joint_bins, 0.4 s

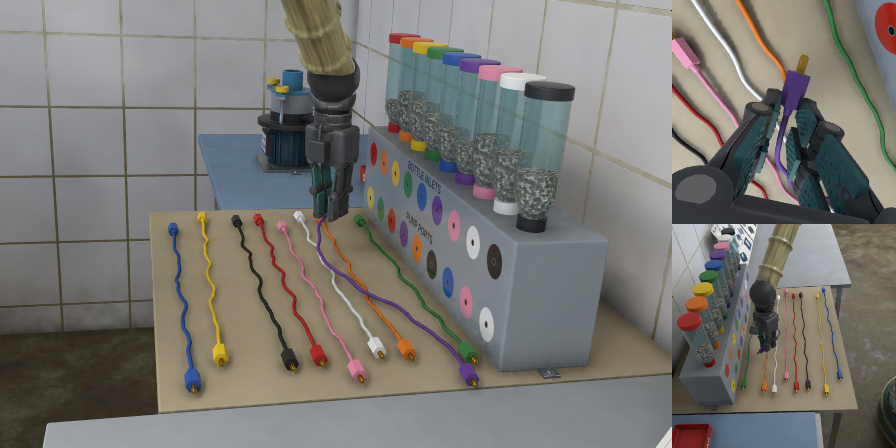R joints 115 50 30 91 -72 -47 18, 771 -479 81, 6 1 -100, 13 -99 0, 17. Torso joints 741. Base. Camera -252 -1354 503, 73 61 -32, 66 -75 5

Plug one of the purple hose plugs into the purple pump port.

137 134 116 138 123 131 184 17 128 128 128 128
